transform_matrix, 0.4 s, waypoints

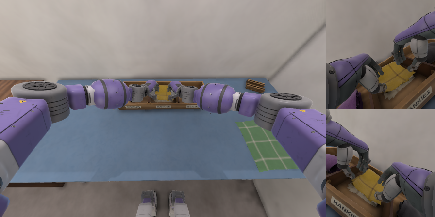R 615 -46 88, 27 23 -93, 94 14 31, 26, tips 15 26 124, 21 68 125, 4 67 125, -13 68 122. L 620 43 89, 26 -25 -93, -93 19 -31, 27, tips 15 -26 124, 21 -68 125, 4 -68 125, -12 -68 122. Base. Head 0 54. Camera 122 0 600, 59 0 -81, 0 -100 0
right matrix: -0.206 0.939 0.275 0.615 0.963 0.144 0.229 -0.046 0.176 0.312 -0.934 0.088; gripper: 0.026; thumb: 0.015 0.026 0.124; index: 0.021 0.068 0.125; middle: 0.004 0.067 0.125; ring: -0.013 0.068 0.122
left matrix: -0.253 -0.931 0.262 0.620 -0.950 0.188 -0.248 0.043 0.182 -0.312 -0.933 0.089; gripper: 0.027; thumb: 0.015 -0.026 0.124; index: 0.021 -0.068 0.125; middle: 0.004 -0.068 0.125; ring: -0.012 -0.068 0.122
base: 0.000 0.000 0.000
head: -0.001 0.943

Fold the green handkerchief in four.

right matrix: -0.228 0.923 0.309 0.593 0.959 0.159 0.233 -0.061 0.166 0.349 -0.922 0.124; gripper: 0.031; thumb: 0.015 0.023 0.124; index: 0.021 0.069 0.125; middle: 0.004 0.069 0.125; ring: -0.013 0.070 0.122
left matrix: -0.253 -0.918 0.305 0.596 -0.953 0.181 -0.244 0.055 0.169 -0.352 -0.921 0.124; gripper: 0.030; thumb: 0.015 -0.025 0.124; index: 0.021 -0.069 0.125; middle: 0.004 -0.069 0.125; ring: -0.012 -0.069 0.122
head: -0.002 0.942
